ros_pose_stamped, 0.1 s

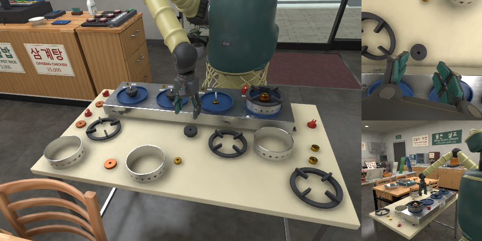R 729 32 117, -2 -1 -100, 0 -100 1, 68. Base. Camera 1388 390 665, -67 -40 -62, -47 88 -6
pose: {position: {x: 0.7294, y: 0.0321, z: 0.1168}, orientation: {x: 1.000, y: 0.000, z: -0.008, w: 0.004}}
gripper: {position: 0.0681}
base: {forward: 0.0000, left: 0.0000, turn_left: 0.000}

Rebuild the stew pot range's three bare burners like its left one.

pose: {position: {x: 0.7378, y: 0.0438, z: 0.0915}, orientation: {x: 1.000, y: -0.001, z: -0.003, w: 0.001}}
